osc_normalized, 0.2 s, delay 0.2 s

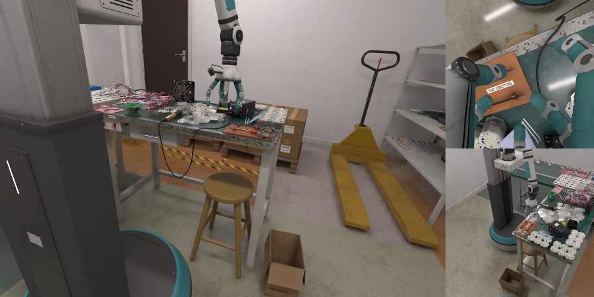R 468 -255 866, -10 -3 -99, 97 23 -10, 69, tips 0 -39 147, 72 -23 148, 13 18 146, -40 54 147, -45 -15 151. Base. Camera -391 -547 1047, 87 30 -39, 35 -93 6

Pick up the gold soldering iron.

[0.028, 0.284, -0.002, 0.015, -0.030, 0.185, 0.12, 0.000, 0.000, 0.000, -0.014, 0.003, -0.006, 0.000, 0.000, 0.000, 0.000, 0.000, 0.000, 0.013, 0.006, -0.004, 0.000, 0.000, 0.000]
